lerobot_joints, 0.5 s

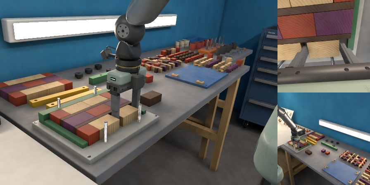R joints -38 37 -15 110 16 35 13, 475 214 47, -1 0 -100, 0 -100 0, 75. Torso joints 515. Base. Camera 100 683 351, 54 -75 -38, -79 -60 7
{"j1.pos": -38.3, "j2.pos": 37.3, "j3.pos": -15.1, "j4.pos": 110.0, "j5.pos": 15.9, "j6.pos": 35.1, "j7.pos": 13.0, "grip.pos": 68, "t1.pos": 515.1, "forward.pos": 0.0, "left.pos": 0.0, "turn_left.pos": 0.0}

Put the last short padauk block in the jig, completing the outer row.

{"j1.pos": -30.5, "j2.pos": 34.8, "j3.pos": -12.8, "j4.pos": 109.3, "j5.pos": 12.2, "j6.pos": 37.9, "j7.pos": -0.4, "grip.pos": 52, "t1.pos": 515.1, "forward.pos": 0.0, "left.pos": 0.0, "turn_left.pos": 0.0}
